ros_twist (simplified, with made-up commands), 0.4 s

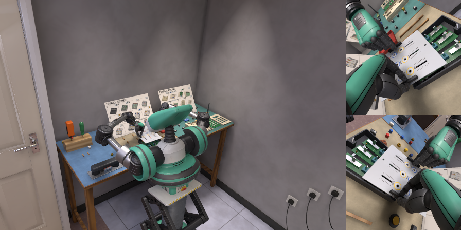R 532 -235 75, 7 -1 -100, -1 100 -2, 0, tips 15 41 124, 16 58 125, 7 45 63, -11 43 56, -22 42 51. L 536 -89 76, 6 0 -100, 0 100 0, 0, tips 15 -39 124, 16 -56 125, 7 -45 63, -10 -42 56, -22 -42 51. Base. Camera -785 764 1065, 66 -60 -45, -63 -77 8

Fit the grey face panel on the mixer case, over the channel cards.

right_twist: {linear: {x: -0.143, y: -0.004, z: 0.000}, angular: {x: 0.00, y: 0.09, z: 0.00}}
right_gripper: {position: 0.000}
right_thumb: {thumb_x: 0.000, thumb_y: 0.000, thumb_z: 0.000}
right_index: {index_x: 0.000, index_y: 0.000, index_z: 0.000}
right_middle: {middle_x: 0.000, middle_y: 0.000, middle_z: 0.000}
right_ring: {ring_x: 0.000, ring_y: 0.000, ring_z: 0.000}
right_little: {little_x: 0.000, little_y: 0.000, little_z: 0.000}
left_twist: {linear: {x: -0.142, y: -0.008, z: -0.001}, angular: {x: -0.01, y: 0.11, z: 0.00}}
left_gripper: {position: 0.001}
left_thumb: {thumb_x: 0.000, thumb_y: 0.000, thumb_z: 0.000}
left_index: {index_x: 0.000, index_y: 0.000, index_z: 0.000}
left_middle: {middle_x: 0.000, middle_y: 0.000, middle_z: 0.000}
left_ring: {ring_x: 0.000, ring_y: 0.000, ring_z: 0.000}
left_little: {little_x: 0.000, little_y: 0.000, little_z: 0.000}
cmd_vel: {linear: {x: 0.000, y: 0.000}, angular: {z: 0.000}}
